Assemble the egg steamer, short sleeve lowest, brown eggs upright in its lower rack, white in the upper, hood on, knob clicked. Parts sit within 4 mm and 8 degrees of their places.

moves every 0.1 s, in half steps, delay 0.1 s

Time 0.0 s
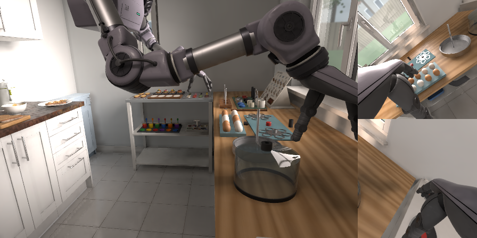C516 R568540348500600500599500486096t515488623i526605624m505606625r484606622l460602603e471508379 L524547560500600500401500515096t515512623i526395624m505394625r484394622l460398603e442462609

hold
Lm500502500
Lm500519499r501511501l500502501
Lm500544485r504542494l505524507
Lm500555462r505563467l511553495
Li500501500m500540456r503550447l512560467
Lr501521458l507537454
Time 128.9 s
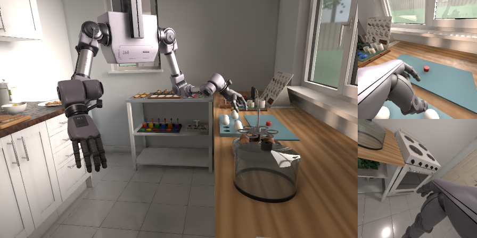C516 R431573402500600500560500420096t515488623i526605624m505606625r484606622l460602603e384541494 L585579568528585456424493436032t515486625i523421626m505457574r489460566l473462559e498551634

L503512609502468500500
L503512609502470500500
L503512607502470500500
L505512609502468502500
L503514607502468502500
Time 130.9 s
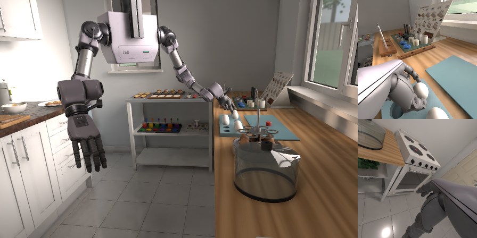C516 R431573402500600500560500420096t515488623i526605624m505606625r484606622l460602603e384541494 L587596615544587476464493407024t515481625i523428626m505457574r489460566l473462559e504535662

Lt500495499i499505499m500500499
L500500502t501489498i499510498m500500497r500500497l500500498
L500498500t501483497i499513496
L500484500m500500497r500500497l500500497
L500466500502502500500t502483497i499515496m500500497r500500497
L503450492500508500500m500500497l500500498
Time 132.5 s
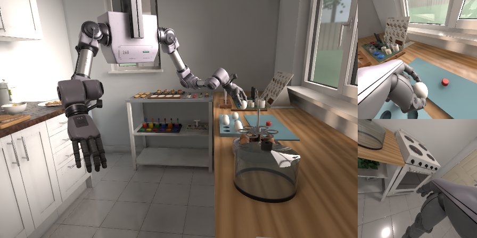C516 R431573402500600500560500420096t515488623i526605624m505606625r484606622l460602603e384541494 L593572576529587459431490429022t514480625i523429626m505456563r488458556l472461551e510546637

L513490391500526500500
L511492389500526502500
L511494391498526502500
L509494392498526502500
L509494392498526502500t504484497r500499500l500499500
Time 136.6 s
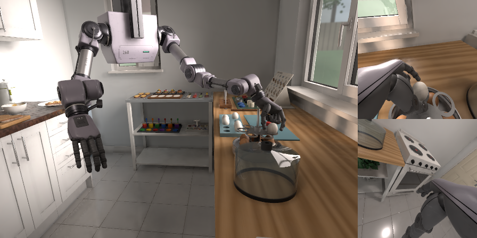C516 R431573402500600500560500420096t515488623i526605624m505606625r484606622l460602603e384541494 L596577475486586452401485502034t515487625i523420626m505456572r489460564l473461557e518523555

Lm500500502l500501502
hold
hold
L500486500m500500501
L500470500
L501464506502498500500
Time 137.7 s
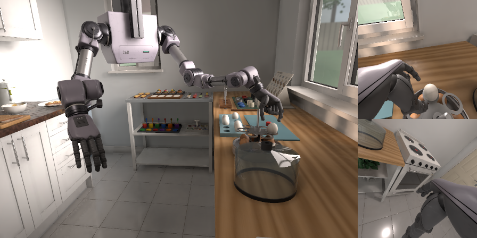C516 R431573402500600500560500420096t515488623i526605624m505606625r484606622l460602603e384541494 L596570488489590457401487497033t515487625i523420626m505457574r489460566l473462559e516532563

L499514606512494497500
L497514608512494499500
L493514610512494499500
L491514606512494497500
L489514607514492497500
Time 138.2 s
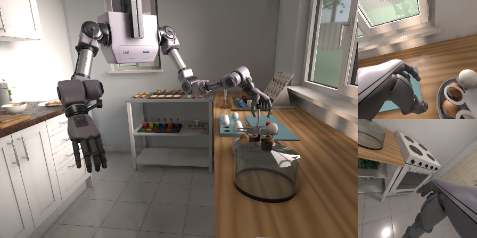C516 R431573402500600500560500420096t515488623i526605624m505606625r484606622l460602603e384541494 L595574516494594466401490490033t515487625i523420626m505457574r489460566l473462559e513544583

L489514605514492499500
L489514605512492499500
L487514607512492499500
L485512607514492499500
L485510603514492499500
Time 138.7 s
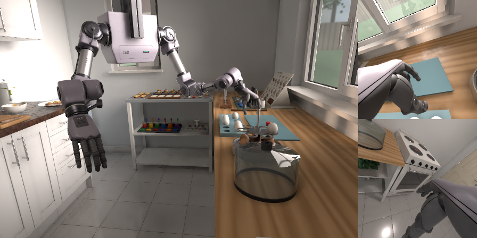C516 R431573402500600500560500420096t515488623i526605624m505606625r484606622l460602603e384541494 L592577545497597477402493482033t515487625i523420626m505457574r489460566l473462559e511550606

L485512605512492499500
L485512605512492499500
L485512607512492499500
L485512603512492501500
L487514603512492501500
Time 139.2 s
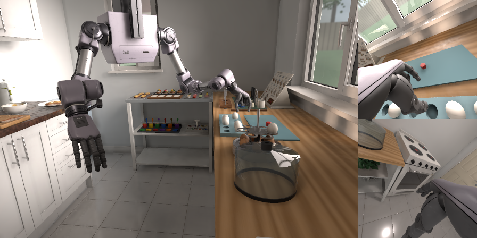C516 R431573402500600500560500420096t515488623i526605624m505606625r484606622l460602603e384541494 L588580573500599488403496474033t515487625i523420626m505457574r489460566l473462559e511546634

L489514603512492499500
L490516599512492499500
L492518590512492501500
L497518564510492501500
L499516538508494501500
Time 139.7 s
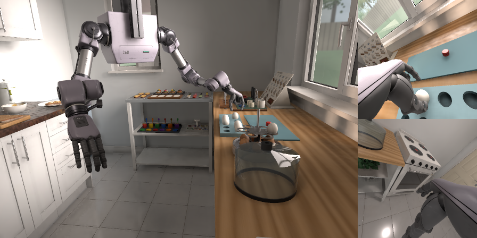C516 R431573403500600500560500420096t515488623i526605624m505606625r484606622l460602603e384541494 L586585597500600498406500467033t515487625i523420626m505457574r489460566l473462559e514533658

L497510516
hold
L502500500502500500500
hold
hold
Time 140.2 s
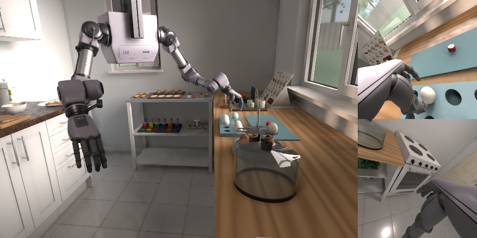C516 R431573402500600500560500420096t515488623i526605624m505606625r484606622l460602603e384541494 L586586599500600500406500466033t515487625i523420626m505457574r489460566l473462559e513533658

L500510500
L500520500
L498532500
L500538500t500499500i500502500
L500536500t500495500i499505500
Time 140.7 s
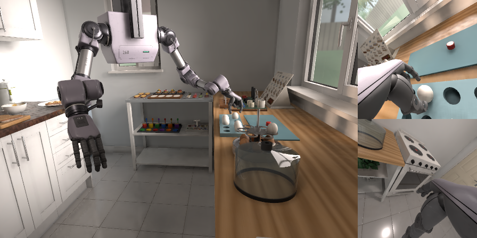C516 R431573402500600500560500420096t515488623i526605624m505606625r484606622l460602603e384541494 L586592599500600500406500466033t515487625i523421626m505457574r489460566l473462559e510537655

L500526500t500492500i499508500
L500512500t500489500i499507500
Lt500496500i499505500
Lt501499500i500502500
Lt501494498i499507498m500500499r500500499l500500499
Lt501488497i499512497m500500497r500500497l500500497
L500486500t501484497i499514497
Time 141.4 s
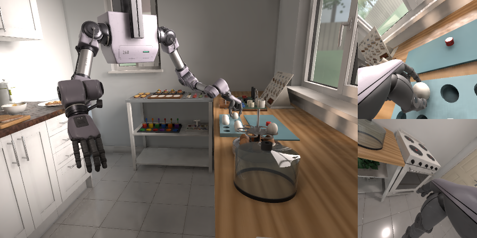C516 R431573402500600500560500420096t515488623i526605624m505606625r484606622l460602603e384541494 L586595599500600500406500466023t515481624i523429625m505457574r489460565l473462559e508539653

L500470500i499513497m500500497r500500497l500500498
L503462494498504500500i499514496m500500497r500500497l500500498
L504462480498506500500m500500497l500500498
L504466452498508502500t503485497m500500497r500500497l500500498
L504470426498510502500
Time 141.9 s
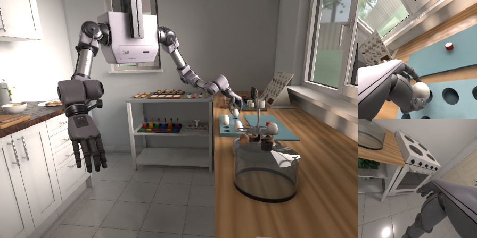C516 R431573403500600500560500420096t515488623i526605624m505606625r484606622l460602603e384541494 L586588597500600499405500468022t513480624i523429625m505456569r489460561l473462555e512537653

L504472406498512500500i499514497m500500497r500499497l500499498
L502476400500512500500
L503478396500512502500m500500497r500499498l500499498
L505480396498512502500
L505478394496514500500
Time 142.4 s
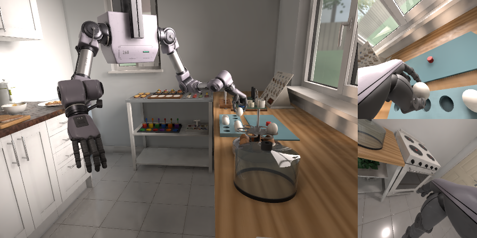C516 R431573402500600500560500420096t515488623i526605624m505606625r484606622l460602603e384541494 L587581572499600498402498479022t514480624i523429626m505456565r488459557l473461552e509550624

L503480396498514500500t504485497m500499498r500499499l500499499
L503480398498512500500
L505480396498512500500
L505480396498514500500
L505480398498514500500
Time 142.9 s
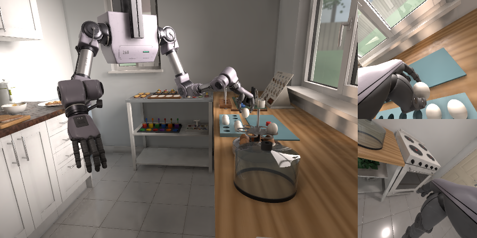C516 R431573402500600500560500420096t515488623i526605624m505606625r484606622l460602603e384541494 L588576544498600497400498490022t515480624i523429626m505455563r488458556l472460551e507550595

L505478396496514500500
L505478396496514500500
L505478396498514502500
L505478396498512502500
L505478396498512500500
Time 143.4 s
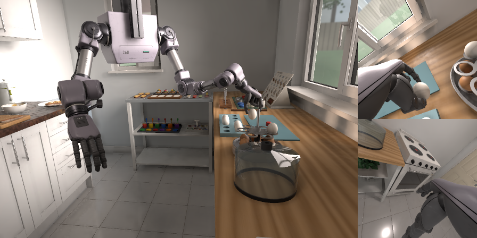C516 R431573402500600500560500420096t515488623i526605624m505606625r484606622l460602603e384541494 L589570517496600495400497503022t515480624i523429626m505455562r488458556l472460551e509541572

L505480398498514500500
L504484406496514500500
L505488414496514500500
L503496440498510500500
L501502462498508502500t502485497r500499500
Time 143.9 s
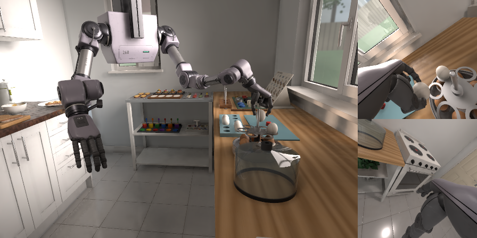C516 R431573402500600500560500420096t515488623i526605624m505606625r484606622l460602603e384541494 L590566492496600494401496515022t515480624i523429626m505455562r488458556l472460551e512529556

L499506484
L500502496
hold
hold
L500514502
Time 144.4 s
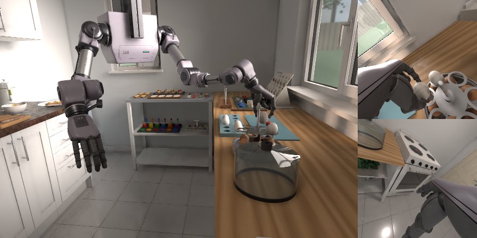C516 R431573402500600500560500420096t515488623i526605624m505606625r484606622l460602603e384541494 L590567489495600493402496518022t515480624i523429626m505455562r488457556l472460551e512527555

L500530500
L500536502500500498500
L500534500
L500528500
L500522500t501489498i499511497
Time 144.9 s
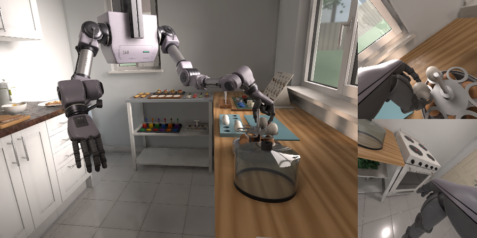C516 R431573402500600500560500420096t515488623i526605624m505606625r484606622l460602603e384541494 L590575489495600494402497518022t515480624i523429626m505455562r488457556l472460551e512529556

L500512500t501496499i500504499
L500506500t500501500i500499500
hold
Li500499500
Lt501500500i500499500
